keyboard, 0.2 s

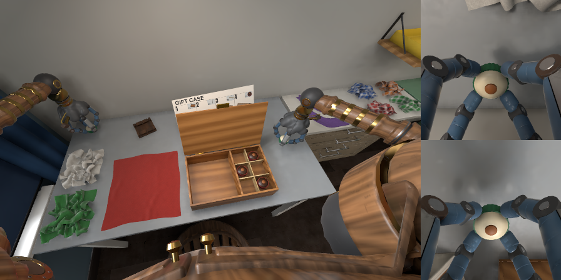R 403 736 508, 0 100 0, -56 0 -83, 44, tips 0 -30 179, 31 0 178, 0 33 179, -33 0 179. L -660 712 566, 0 100 1, -56 0 -83, 45, tips 0 32 179, 32 0 179, 0 -32 179, -32 0 178. Base. Camera 809, 0 83 56, 100 0 0

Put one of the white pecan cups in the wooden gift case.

R> a1 r20 s1 x15 L> d17 r16 s12 x15
